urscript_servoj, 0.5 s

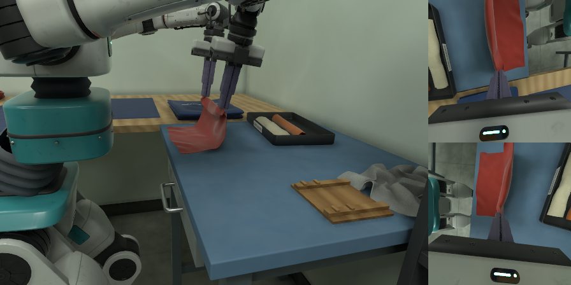R joints 106 20 -96 90 -63 81 -18, 428 4 950, -13 22 -97, 99 -5 -14, 2. L joints 109 46 -99 96 -69 96 -43, 441 225 948, -14 -4 -99, -99 6 14, 2. Torso joints 290. Base. Camera 163 -715 1087, 30 90 -31, 95 -31 3
servoj([1.8516, 0.3427, -1.6702, 1.5668, -1.1060, 1.4091, -0.3058]) # right
rq_move(251) # right
servoj([1.8938, 0.8044, -1.7324, 1.6778, -1.2021, 1.6803, -0.7590]) # left
rq_move(251) # left
set_torso([0.290])
set_base([0.000, 0.000, 0.0000])

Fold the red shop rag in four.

servoj([1.7721, 0.3454, -1.6881, 1.5769, -1.0782, 1.3966, -0.3064]) # right
rq_move(255) # right
servoj([1.8251, 0.8109, -1.7597, 1.7034, -1.1796, 1.6809, -0.7449]) # left
rq_move(246) # left
set_base([0.000, 0.000, -0.0001])
